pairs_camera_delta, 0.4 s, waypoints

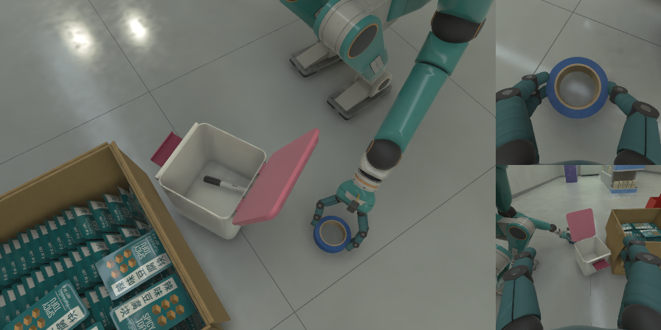R -223 -397 661, 61 79 -6, -78 57 -27, 126, tips 0 -75 146, 12 74 147, -12 74 147. L 213 167 884, -37 82 43, -82 -51 26, 82, tips 0 49 146, 12 -50 147, -12 -50 147. Camera 912, -1 -45 -89

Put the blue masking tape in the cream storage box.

L: position x=-35 y=+0 z=-161 rotation rx=-0.1 ry=-0.2 rz=-0.4 grip=-14 thumb thumb_x=+0 thumb_y=-15 thumb_z=-1 index index_x=+0 index_y=+14 index_z=-1 middle middle_x=+0 middle_y=+12 middle_z=+0
